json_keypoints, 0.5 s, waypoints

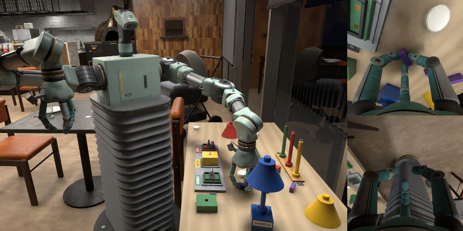R 354 -380 288, 0 0 -100, -99 -13 0, 33, tips 0 -25 147, 21 13 147, -21 12 147. L 646 140 22, 0 0 -100, -32 95 0, 20, tips 0 16 148, 16 -10 148, -16 -10 148. Base. Camera 1144 -496 559, -79 53 -32, 57 82 -3
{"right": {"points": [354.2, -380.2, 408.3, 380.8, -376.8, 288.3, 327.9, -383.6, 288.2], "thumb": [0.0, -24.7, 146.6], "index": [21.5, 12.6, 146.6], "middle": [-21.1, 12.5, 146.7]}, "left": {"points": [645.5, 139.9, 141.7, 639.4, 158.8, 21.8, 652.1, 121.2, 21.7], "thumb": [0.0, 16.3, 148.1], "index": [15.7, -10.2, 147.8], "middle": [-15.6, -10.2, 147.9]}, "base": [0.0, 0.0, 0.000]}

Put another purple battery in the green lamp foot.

{"right": {"points": [354.3, -380.3, 408.2, 380.9, -377.0, 288.2, 328.0, -383.7, 288.1], "thumb": [0.0, -25.4, 146.7], "index": [21.4, 12.5, 146.6], "middle": [-21.0, 12.4, 146.7]}, "left": {"points": [645.0, 140.8, 149.5, 641.1, 150.8, 29.5, 648.1, 129.3, 29.6], "thumb": [0.0, 5.7, 143.4], "index": [11.6, -2.9, 144.2], "middle": [-10.6, -3.3, 144.8]}, "base": [0.0, 0.0, -0.001]}
